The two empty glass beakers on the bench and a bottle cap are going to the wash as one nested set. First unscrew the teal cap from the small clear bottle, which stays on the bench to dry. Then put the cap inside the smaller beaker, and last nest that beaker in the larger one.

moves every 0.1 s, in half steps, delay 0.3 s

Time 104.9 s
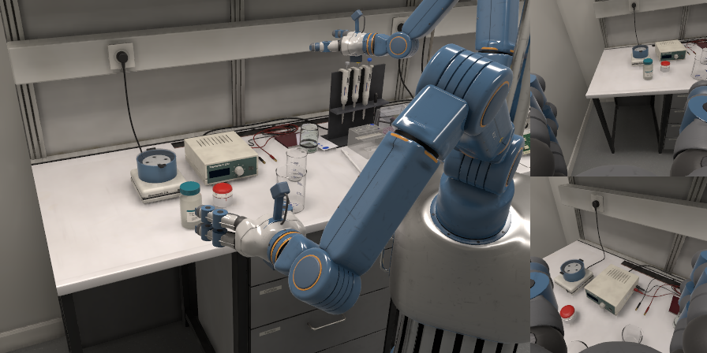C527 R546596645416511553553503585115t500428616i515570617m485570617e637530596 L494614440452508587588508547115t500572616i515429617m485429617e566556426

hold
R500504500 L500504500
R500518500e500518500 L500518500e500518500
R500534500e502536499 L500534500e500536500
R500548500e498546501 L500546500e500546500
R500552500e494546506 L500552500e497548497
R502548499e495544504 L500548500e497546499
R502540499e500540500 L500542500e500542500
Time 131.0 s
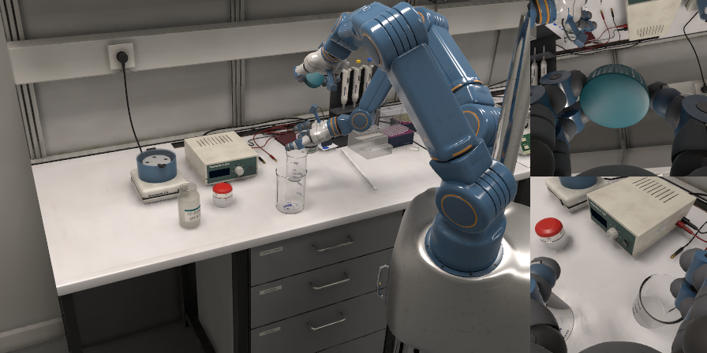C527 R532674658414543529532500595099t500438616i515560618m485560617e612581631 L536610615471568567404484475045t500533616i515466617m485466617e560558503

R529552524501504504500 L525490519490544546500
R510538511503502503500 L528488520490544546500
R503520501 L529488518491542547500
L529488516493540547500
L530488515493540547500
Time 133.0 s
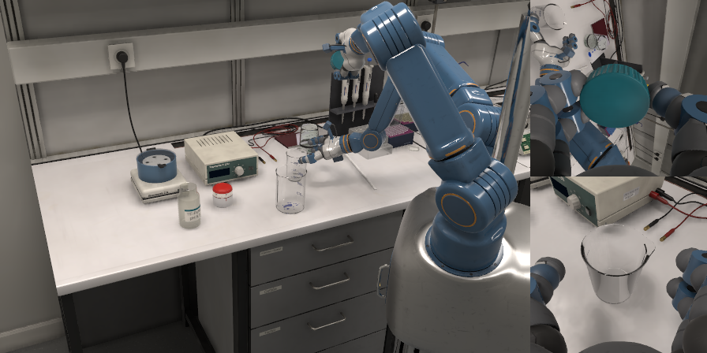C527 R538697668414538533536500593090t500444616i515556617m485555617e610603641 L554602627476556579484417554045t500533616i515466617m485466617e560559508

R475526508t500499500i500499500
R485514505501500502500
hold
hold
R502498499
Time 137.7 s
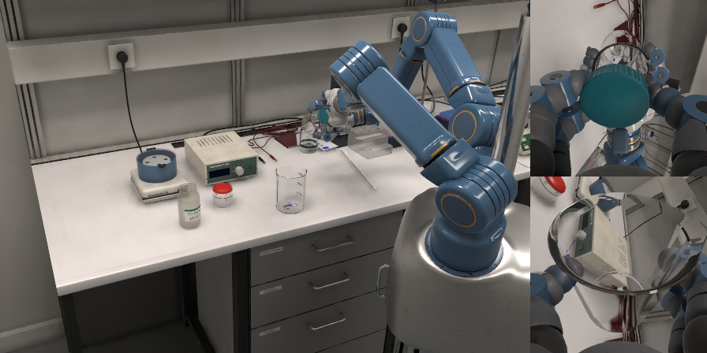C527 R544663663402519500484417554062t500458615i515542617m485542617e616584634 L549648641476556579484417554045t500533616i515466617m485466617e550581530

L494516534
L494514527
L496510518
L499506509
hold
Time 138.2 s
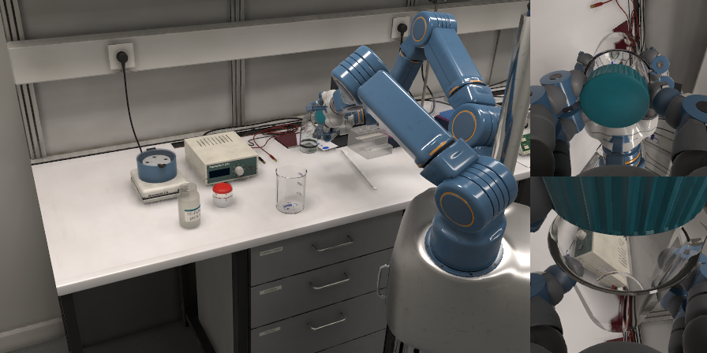C527 R544663664402519500484417554062t500458615i515542617m485542617e616584634 L547652649476556579484417554045t500533616i515466617m485466617e553587537

hold
Lt500488496i489513495m512512495
Lt500496499i498505499m502504499
Lt500501500i500499500m500499500
Lt500501500
Lt500501500i499498500m501498500
Lt500502500i498497500m501497500
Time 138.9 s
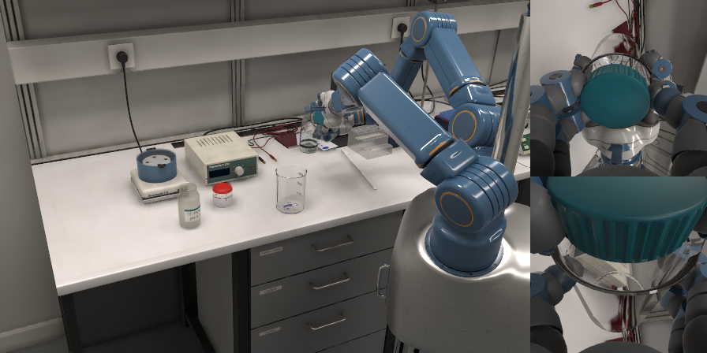C527 R543663664402519500484417553062t500458616i515542617m484542617e616584634 L547652650476556579484417554046t500534616i517466617m484466617e553588538

Lt500506499i498494500m502493500
Lt500511499i498489500m502489500
Lt500508500i498488500m502488500
Li499492500m501491500
Li500499500m500499500
hold
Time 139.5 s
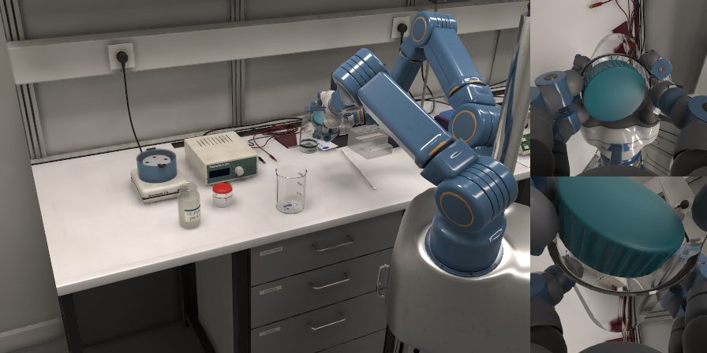C527 R543663664402519500484417553062t500458616i515542617m485542617e616584634 L547652650476556579484417554061t500542615i515459617m485459617e553588538

hold
L504486488t500494500i500505500m500505500
R501500497 L508472474499498498500t500489500i500510500m500510500
R507508489492498496500 L510462467497492484500t500488500i500512500m500512500e499464471
R512520479485496492500 L512462466494484470500t500489500i500512500m500512500
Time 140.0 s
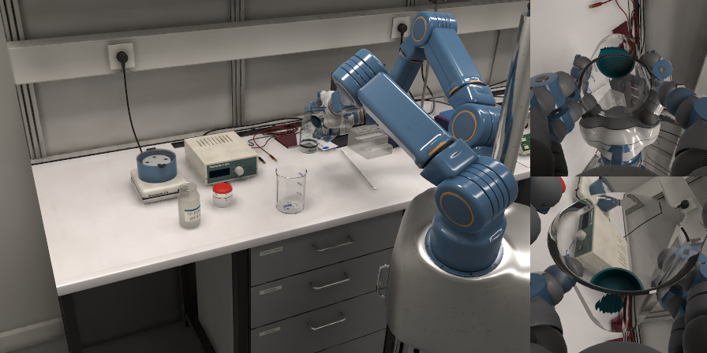C527 R544663664402519500484417554062t500458616i515542617m485542617e616584634 L547652650476556579484417554067t500545616i515455617m485455617e553587537

R518536466473494490500 L509468471492478463500t500495500i500505500m500505500
R525550456464492487500 L507478478490474459500t500496500i500505500m500505500
R527558449460490482500 L505494484490472459500i500501500m500501500
R528562446458488481500 L504508486489472461500t500493498i500505499m500505499
R529562444456488481500 L501520491489472461500t500499500i500501500m500501500
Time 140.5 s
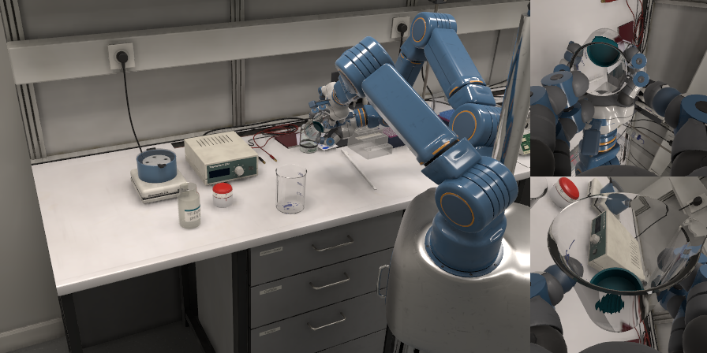C527 R547669658403524493477427565062t500458616i515542617m485542617e616586635 L549643642479564574459426553043t500532616i515467617m485467617e553579530

R530562445456490481500e479538513 L503528495489470461500t500495498i500504499m500504499
R530562445456490481500 L503532495488468464500t500502501i500501501m500501501
R528562444458488482500 L502532493487468467500
R528562446458490482500 L502530493487466467500t500503501
R528560451461490484500i501484497m501484497 L502530493487466467500
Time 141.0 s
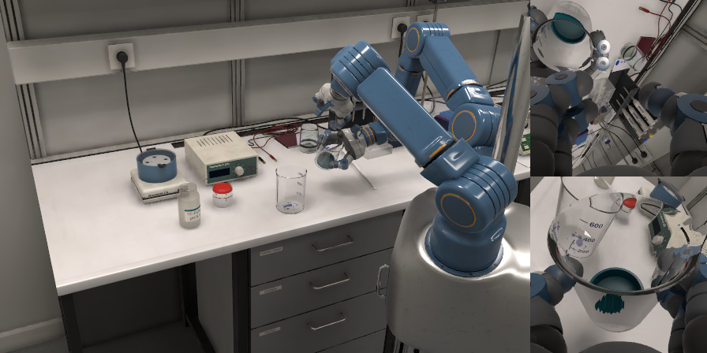C527 R555686644410534472460464584062t500458616i515542617m485542617e612595638 L550648639487577562423453542035t500528615i515471617m485470617e550584532

R520556466473492488500 L504530492485466469500
R511548482485496494500 L502530493484464472500
R504534492 L503530495484462472500
R502522499499500498500 L503530495482462472500
R500510500 L501528491483462474500
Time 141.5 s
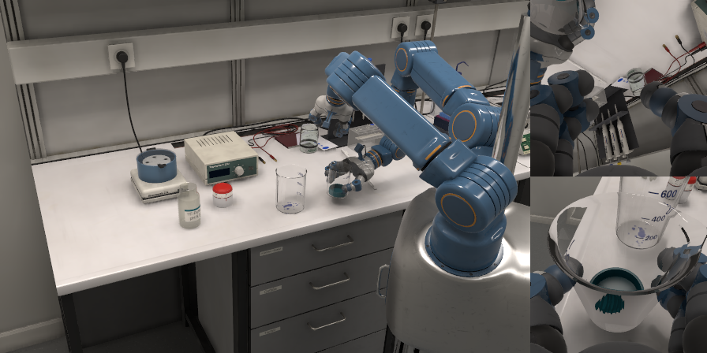C527 R561701632418534454450497587062t500458616i515542617m485542617e609607642 L550655638494587550404481521037t500530616i515471618m485471618e550589536

L502526489482462477500
R500500500 L505516484482462477500
L507506477480460479500
L507502470479460482500
L509500470477460482500
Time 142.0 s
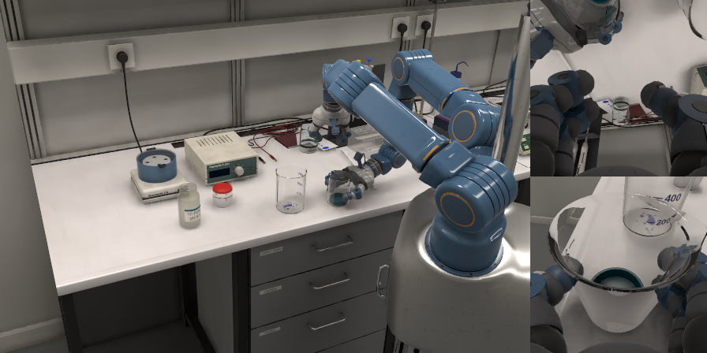C527 R561707631419534453450500586062t500458616i516542617m485542617e608612642 L551664635503595532402509482037t500531616i515471618m485471618e552597542

L509498471478462484500e503506503
L508500474481464487500
L504500480486472490500
L504498486489482493500
hold
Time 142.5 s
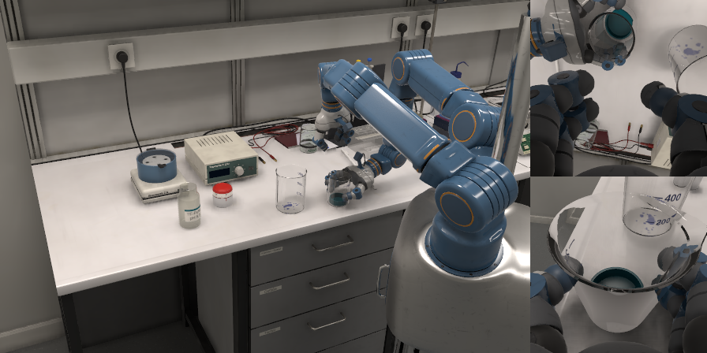C527 R561707631419534453450500586062t500458616i516542617m485542617e608612642 L553664628510598516418518445037t500531616i515471618m485471618e553597543

hold
hold
Rt500515497i500488498m500487498 L502502499
Rt500505500i500496500m500495500 L502504499
Rt500499500i500501500m500501500 L500504500
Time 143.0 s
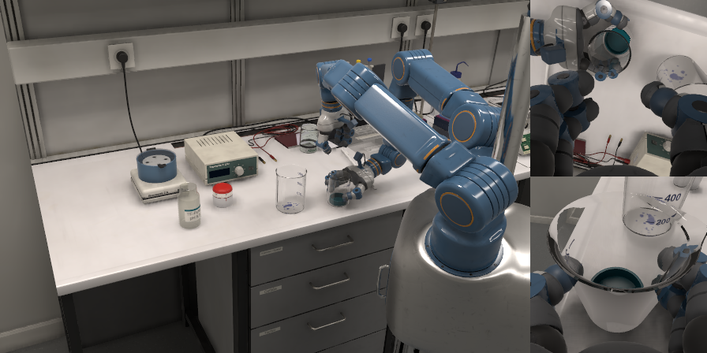C527 R561707631419534453450500586062t500458616i516542617m485542617e608612642 L553664625513599511426517435037t500531616i515471618m485471618e554597544

Rt500499500i500501500m500501500 L499504498
Rt500498500i500502500m500502500 L499506498
Rt500498500i500502500m500502500 L500508500
Rt500494500i500505500m500505500 L502510499
R503498501t500488500i500511500m500511500 L502512499
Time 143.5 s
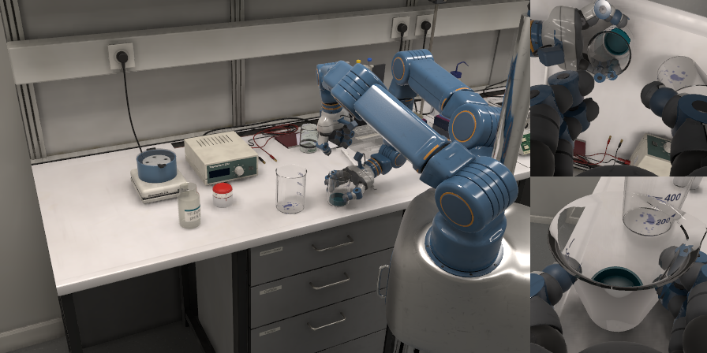C527 R561707631419534453450500586066t500455616i516544617m485544618e608612642 L553665625513599511426517435037t500531616i515471618m485471618e553597543

R515496508t500485500i500515500m500515500 L500516500
R534492518t500485500i499518500m500515500 L500518500
R555486532t500483499i499516500m500517499 L500524500
R573478541t500487500 L502528499
R581466545i500506500 L502532499
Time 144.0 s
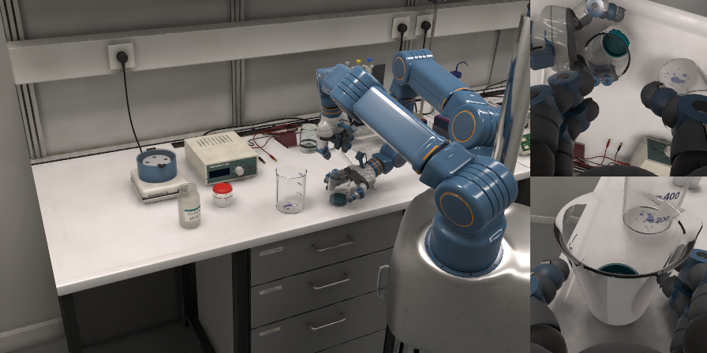C527 R565706633419534453450500587093t500442616i516557618m485557618e610612643 L553669625513599511426517435037t500531616i515471618m485471618e553599544

R583458546i500504500m500504500 L500534500
R578454543t500499500 L500536500
R570458539 L500532500
R555468530 L500526500
R536478518i500499500 L502520499
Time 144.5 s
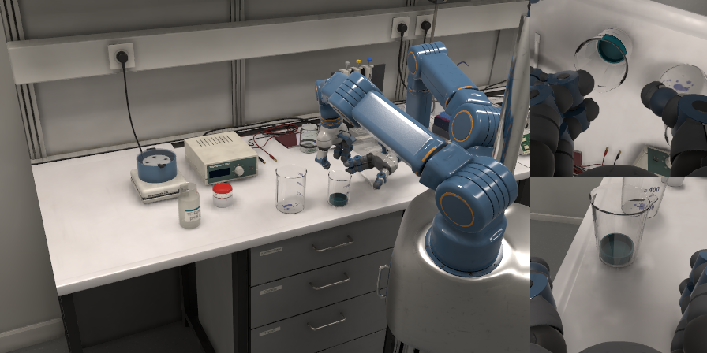C527 R585697645419534453450500587115t500428616i515571618m485571617e620606644 L553679625513599511426517435037t500531616i515471618m485471618e552604545

R516488509 L500510500
R503496503
hold
hold
L500518500
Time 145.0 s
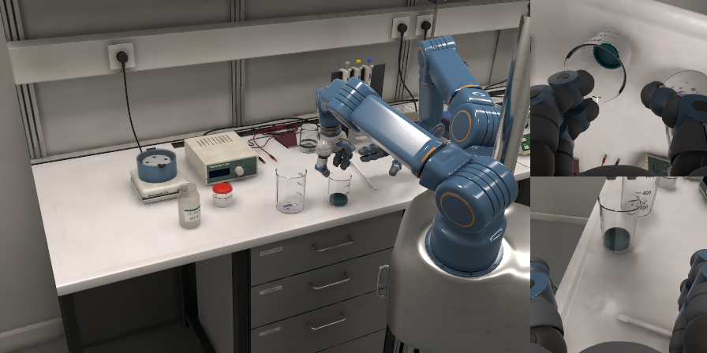C527 R594692650419534453450500586115t500428616i515570618m485571618e624604644 L553683626513599511426517435037t500531616i515471618m485471618e552606546

L498536501
L498546501
L500546500
L500544500
L499540498
L499536498
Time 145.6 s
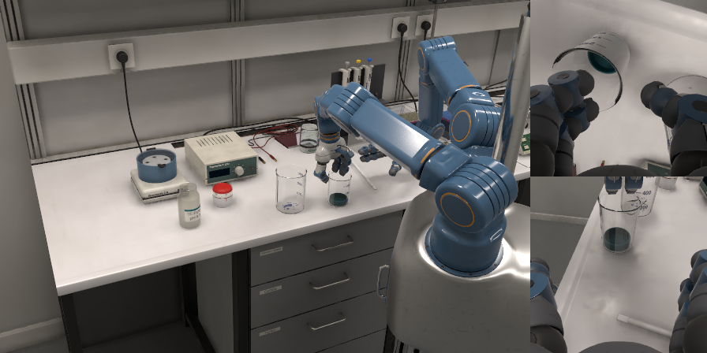C527 R594692650419534453450500586115t500428616i515570618m485571618e624604644 L553691626513599511426517435037t500531616i515471618m485471618e552611547

L500530500
L502518499
hold
L500498500
hold
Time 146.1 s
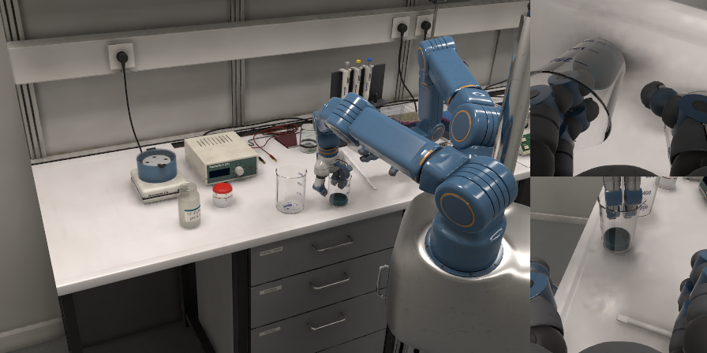C527 R593692650419534453450500586115t500428616i515570618m485571618e624604644 L553701626513599511426517435037t500531616i515471618m485471618e552617549

Lt500509500i500491500m500507500
Lt500520502i500489501m500507501
Lt500516503i500489501m500507501
Lt500512502i500489499m500507500
Lt500508502i500490499m500507500
Lt500508501i500492499m500507500
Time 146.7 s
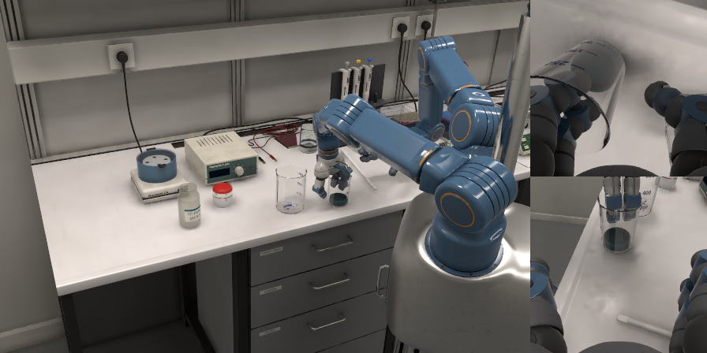C527 R594692650419534453450500586115t500428616i515570618m485571618e624604644 L553701626513599511426517435045t500537617i515466618m485474618e552617549

Lt500508501m500507500
Lt500508500i501494499m499507499
Lt500508500i502492499m498507499
Lt500508499i503490499m496507499
Lt500508498i504489498m495507498
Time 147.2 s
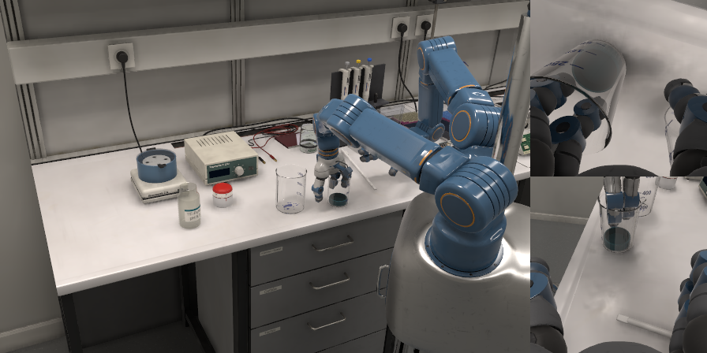C527 R594692650419534453450500586115t500428616i515570618m485571618e624604644 L553701626513599511426517435064t500554620i514455618m486482620e552617549

Lt500509497i506489498m493507498
Lt500508497i507489498m491507498
L502498499
L502484499
L502466499500500500500
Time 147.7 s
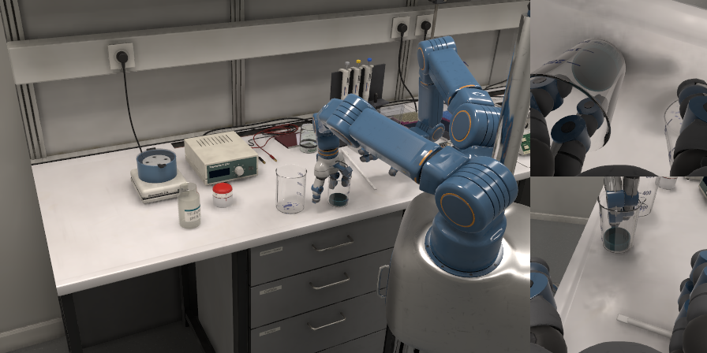C527 R594692650419534453450500586115t500428616i515570618m485571618e624604644 L553700626513599512426517435077t500566618i514451617m487482621e552616549

L500444500501500497500
L499428498500500494500
L495410497499500485500
L492400496499500477500
L489394493499498473500
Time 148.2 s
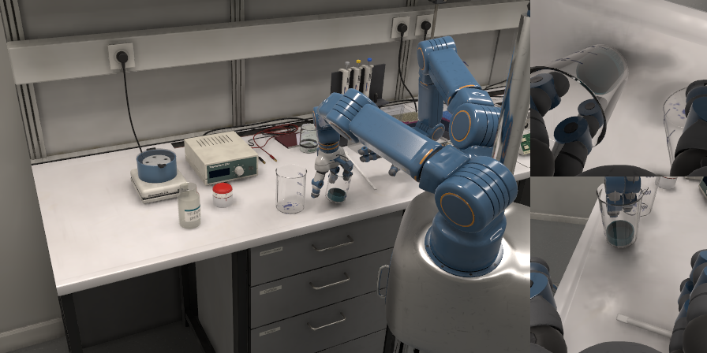C527 R594692650419534453450500586115t500428616i515570618m485571618e624604644 L553694626514598512426518435082t500570616i515450617m484481622e552612547

L484398491499494473500
L461424484501478478500
L437460475500462487500e460486457
L420484470501454496500e454486450
L416496471502452499500
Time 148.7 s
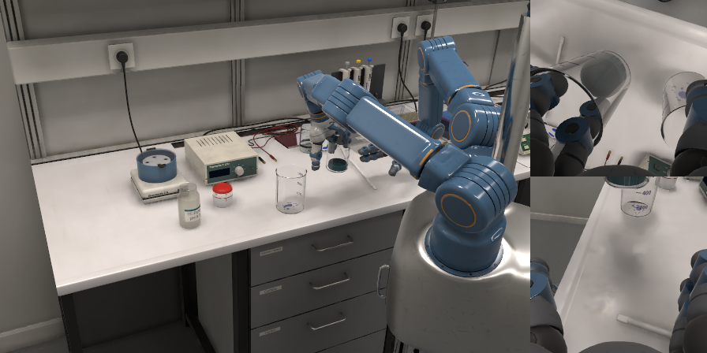C527 R594692650419534453450500586115t500428616i515570618m485571618e624604644 L549665624534593513434533432081t500570616i515449617m483483622e547604541

L419502473500454500500
L423502473500458500500
L439506481500474500500
L458508487500490500500
L479506494
